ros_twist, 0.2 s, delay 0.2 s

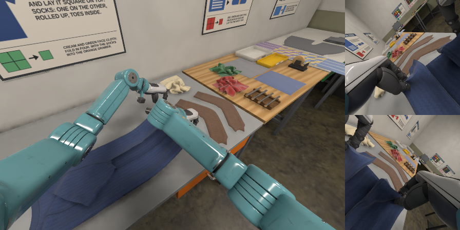R 542 55 947, 14 -9 -99, 81 -56 17, 3, tips 15 32 125, 21 50 126, 5 52 126. L 667 205 948, 14 -11 -98, -75 64 -18, 2, tips 15 -33 125, 22 -50 125, 5 -50 126. Base. Head 14 43. Camera 139 21 1396, 71 18 -68, 25 -97 0

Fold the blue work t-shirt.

right_twist: {linear: {x: 0.000, y: 0.000, z: 0.000}, angular: {x: 0.00, y: 0.00, z: 0.00}}
right_gripper: {position: 0.000}
right_thumb: {thumb_x: 0.000, thumb_y: 0.000, thumb_z: 0.000}
right_index: {index_x: 0.000, index_y: 0.000, index_z: 0.000}
right_middle: {middle_x: 0.000, middle_y: 0.000, middle_z: 0.000}
left_twist: {linear: {x: 0.000, y: 0.000, z: 0.000}, angular: {x: 0.00, y: 0.00, z: 0.00}}
left_gripper: {position: 0.000}
left_thumb: {thumb_x: 0.000, thumb_y: 0.000, thumb_z: 0.000}
left_index: {index_x: 0.000, index_y: 0.000, index_z: 0.000}
left_middle: {middle_x: 0.000, middle_y: 0.000, middle_z: 0.000}
cmd_vel: {linear: {x: -0.071, y: 0.060}, angular: {z: 0.00}}
head: {pan: 0.00, tilt: 0.00}
